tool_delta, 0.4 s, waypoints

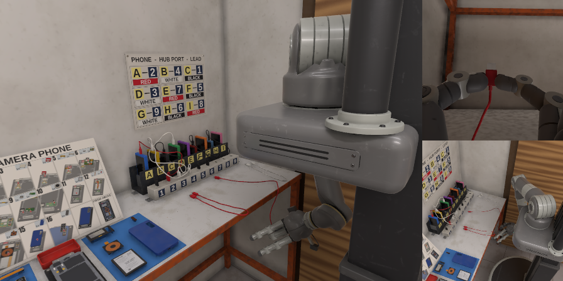R 221 641 896, -57 61 55, -72 -3 -70, 8, tips 0 -18 159, 30 120 161, 0 13 161, -30 126 155. Base. Camera 1267, -1 27 96, 100 4 0

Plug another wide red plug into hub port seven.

R510499509500501500492t500515491i500505495m500478485
